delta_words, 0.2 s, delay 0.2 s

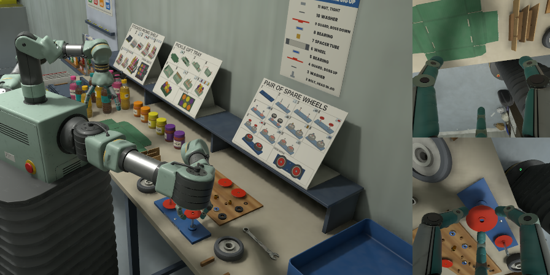R -10 849 1078, 0 100 0, -91 0 42, 56, tips 0 -35 146, 31 19 146, -31 18 146. L -421 673 1599, 0 100 0, 84 0 -54, 142, tips 0 82 147, 71 -41 147, -71 -41 147. Base. Camera 923, 2 46 89, 100 -4 0

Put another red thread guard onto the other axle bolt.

R down 9 close 15t500504499i492496498m507497498 L right 0 B500500500
